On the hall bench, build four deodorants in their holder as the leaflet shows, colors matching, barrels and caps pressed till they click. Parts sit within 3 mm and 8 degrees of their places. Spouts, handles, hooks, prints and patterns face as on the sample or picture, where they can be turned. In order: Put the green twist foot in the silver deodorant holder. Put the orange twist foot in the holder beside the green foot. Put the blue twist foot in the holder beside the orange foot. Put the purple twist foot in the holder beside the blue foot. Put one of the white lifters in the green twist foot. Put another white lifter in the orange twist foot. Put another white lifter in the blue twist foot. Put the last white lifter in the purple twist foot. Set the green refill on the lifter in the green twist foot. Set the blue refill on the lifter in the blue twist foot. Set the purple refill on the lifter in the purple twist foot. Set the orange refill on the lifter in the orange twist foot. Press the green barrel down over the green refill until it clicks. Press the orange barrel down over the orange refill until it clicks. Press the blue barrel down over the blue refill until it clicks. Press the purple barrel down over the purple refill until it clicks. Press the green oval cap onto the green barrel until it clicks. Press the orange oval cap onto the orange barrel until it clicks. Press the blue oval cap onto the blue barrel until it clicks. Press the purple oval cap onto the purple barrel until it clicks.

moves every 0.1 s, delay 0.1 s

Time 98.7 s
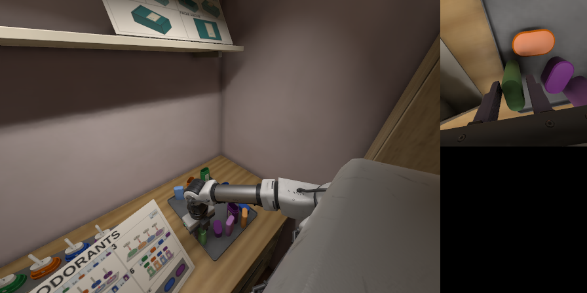C531 R481648329500600500574500568038e557561291 E458531

R500500500500500500500
hold
hold
hold
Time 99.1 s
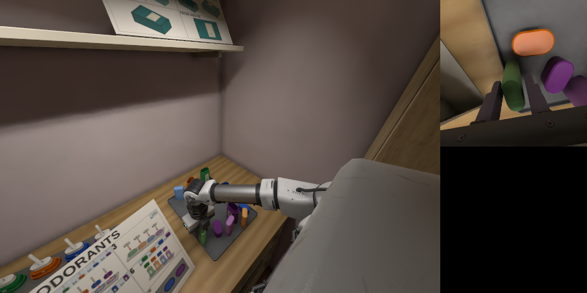C531 R481648329500600500574500567026e557560292 E458531

R500498500
R500486500
R500471501500501500496
R498454503500503500500e500481491
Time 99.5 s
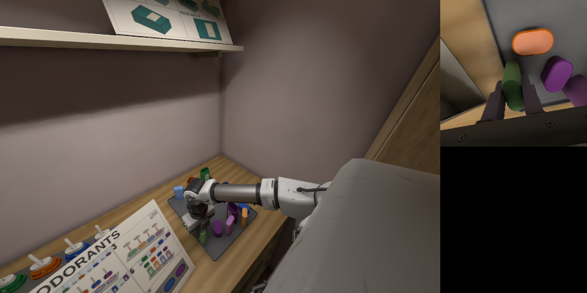C531 R481646329500600500574500567024e557559291 E458531

R495443506500507500500e501491494
R490445514500509500500e496495503
R485456523499510500500
R476474534499511500500
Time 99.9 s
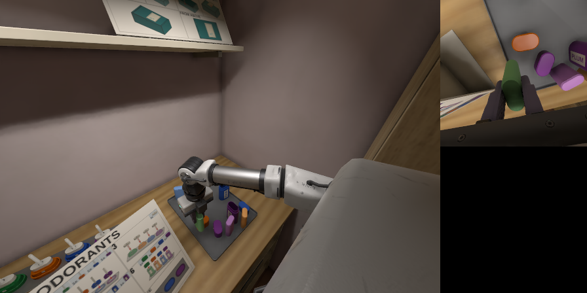C531 R479625332500600501579500561024e557554289 E458531

R468489542500513500500e466498537
R457498543501515500500e461515545
R448501539501516500500e454516545
R440501529501517500500
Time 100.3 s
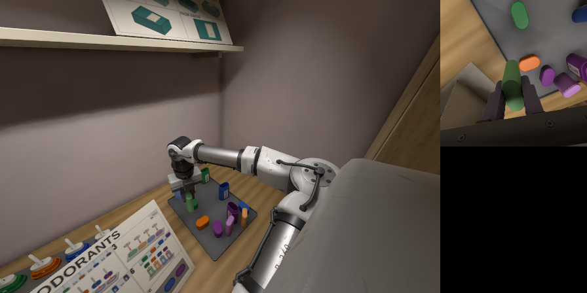C531 R466618348500600499589500545024e544554303 E458531

R436500519501519500500
R433500507501520500500
R432500498501520500500
R433500489500520501500
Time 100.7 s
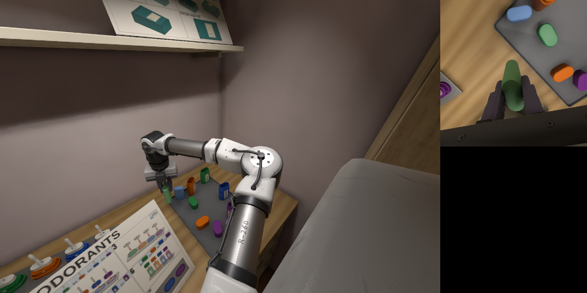C531 R440618357501600500598499520024e521555318 E458531

R434500482500521501500
R436500477500521501500
R438500473501521500500
R440500469500521500500
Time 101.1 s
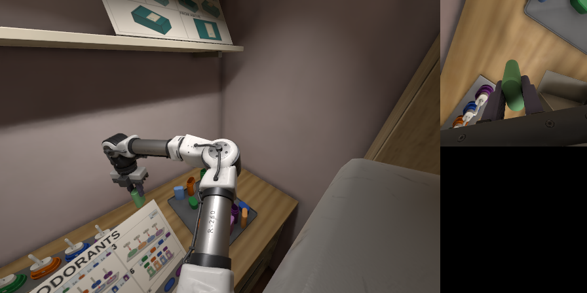C531 R413618350500600500600500491024e498554323 E458531

R441500467500521500500
R442500465500521501500
R443499463500520501500
R444499461500519501500
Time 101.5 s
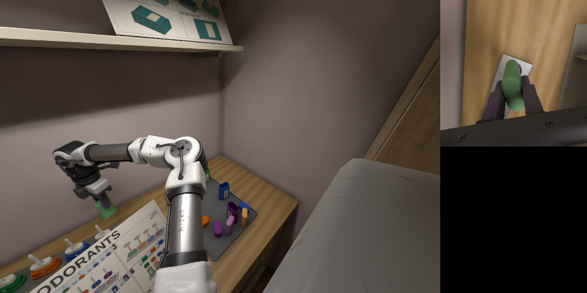C531 R388619337501600500592499461024e476552322 E458531

R445499460500519500500
R446500460500518500500
R446500459500517501500
R447501457500516501500
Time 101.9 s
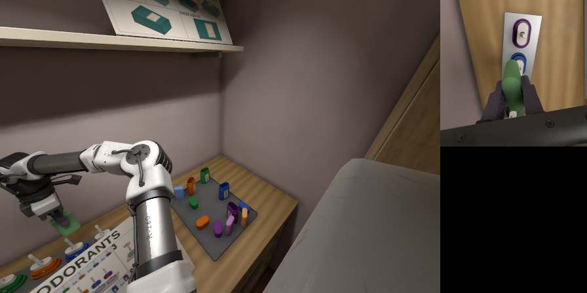C531 R365618321501600500578499438024e454552316 E458531

R448500456500514501500
R449501457500513500500
R452502458500511500500
R461502466500507500500
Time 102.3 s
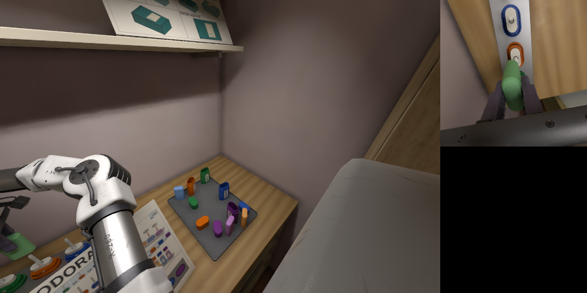C531 R343619303500600500563499423024e433555304 E458531

R472501475501504501500
R486500488
R496500496
hold
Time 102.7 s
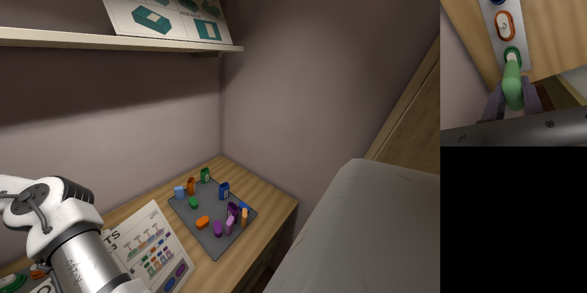C531 R331620292500600500557500418024e420559294 E458531

hold
R499502501
R499506502499501500500
R499509502
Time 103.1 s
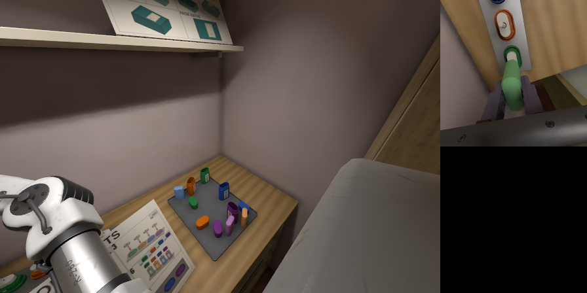C531 R330620292500600500557500418024e420559294 E458531

R500511501500500500500
R500517500
R500523500
R500525501
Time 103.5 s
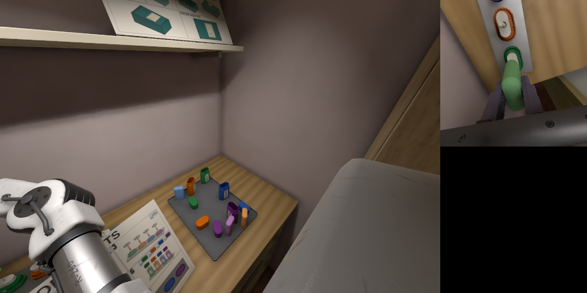C531 R330625292500600500557500418024e420561294 E458531

R500524500
R500519500
R500513500
R500507500
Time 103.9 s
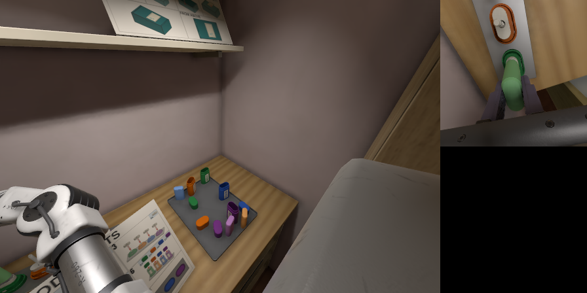C531 R330635292500600500557500418024e420566295 E458531

hold
hold
R500502500500500500514
hold
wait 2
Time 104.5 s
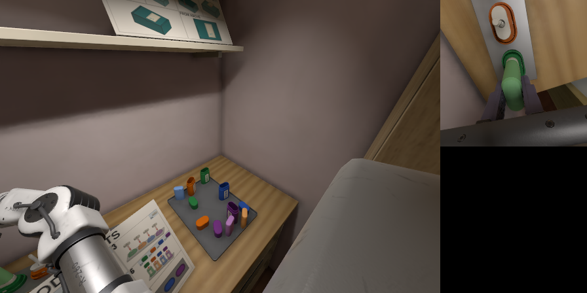C531 R330636292500600500557500418024e419567295 E458531

hold
hold
R500492500
R500479500
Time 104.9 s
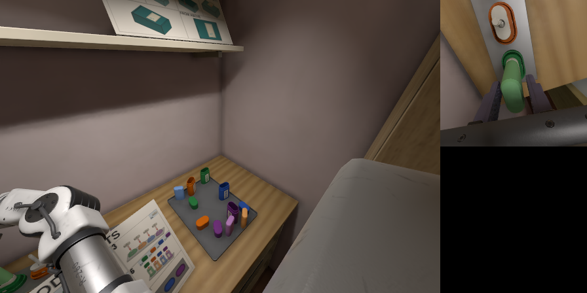C531 R330637292500600500557500418038e419567295 E458531

R505471504
R515472511500501500500
R529481522500502500500
R543490534500503500500
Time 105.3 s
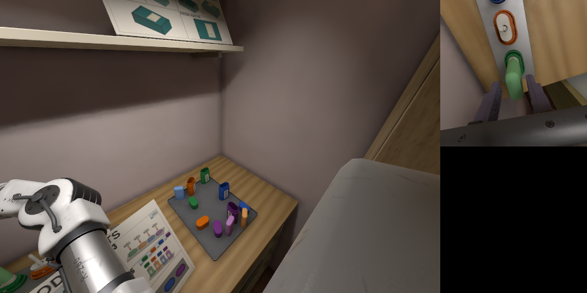C531 R333627294500600500557500418038e423561297 E458531

R552497541499504499500
R555500543499505499500
R554500543500506500500
R555500543500506500500
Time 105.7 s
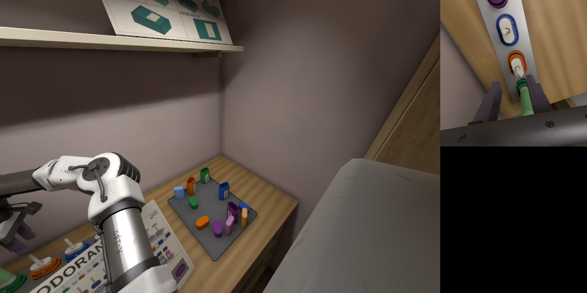C531 R353624310500600500552500415038e442555311 E458531

R555500543500506500500e552494520
R555500543500506499500
R554500543500507499500
R555500542499507500500
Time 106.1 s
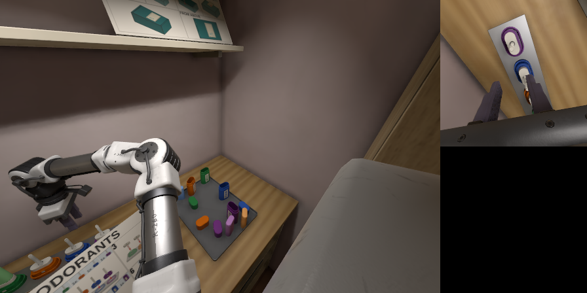C531 R376624328500600500544500410038e464551319 E458531

R555500542500507500500
R555500543500507499500
R555500543500507499500e544509505
R555501543500507500500e544517506
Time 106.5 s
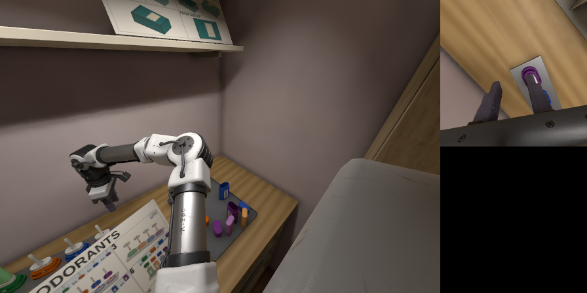C531 R398624345500600500535500406038e484549322 E458531

R555501543500506500500
R555500543500506499500
R555500542500505499500
R555501542500505500500
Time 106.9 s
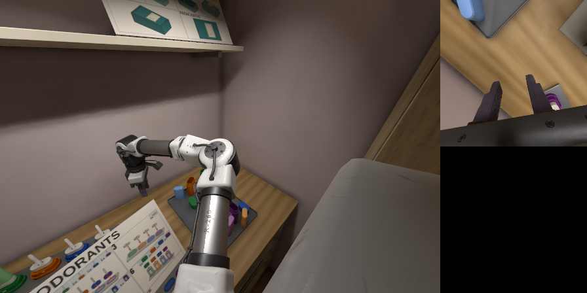C531 R421624363500600500526500403038e501554323 E458531

R552504540500505500500
R545510534
R531518524501502499500
R515525512
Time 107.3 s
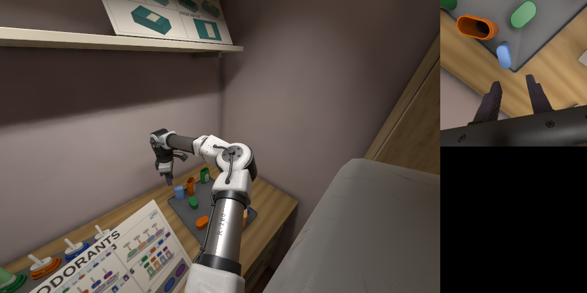C531 R443626379500600499520499402038e511557322 E458531

R504522504
R500511500
hold
hold
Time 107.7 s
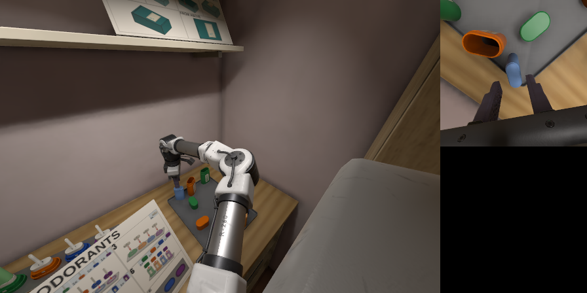C531 R447634382500600500519500402038e512561322 E458531

hold
R500510501
R500520501
R500527500
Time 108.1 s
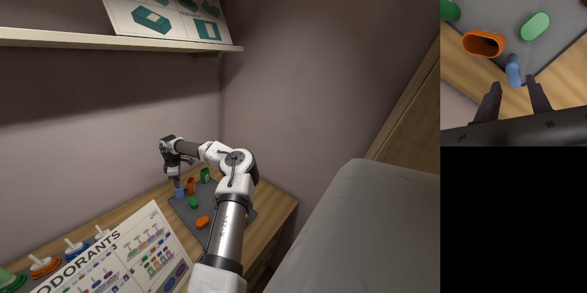C531 R447635382500600500519500402038e512561323 E458531

R500527500
R500524500
R499517500
R500509500
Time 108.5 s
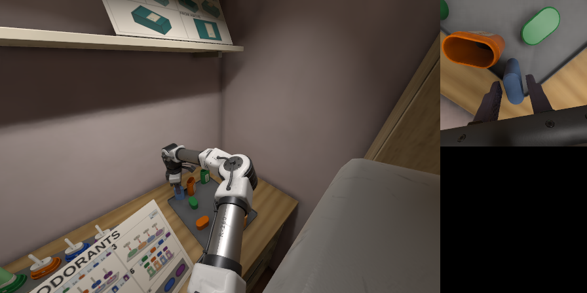C531 R447646382500600500519500402038e512567324 E458531

hold
hold
hold
R500500500500500500483
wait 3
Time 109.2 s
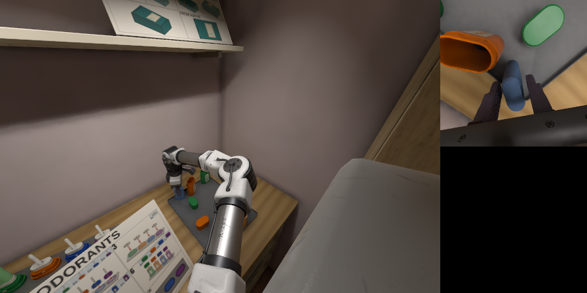C531 R447648382500600500519500402038e511568324 E458531

hold
hold
R500493500
R500480500
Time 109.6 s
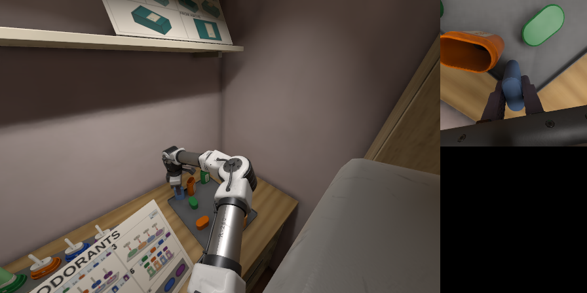C531 R447648382500600500519500402024e511568324 E458531

R500463500500500500496
R500448500
R496444497
R491450493500499500500
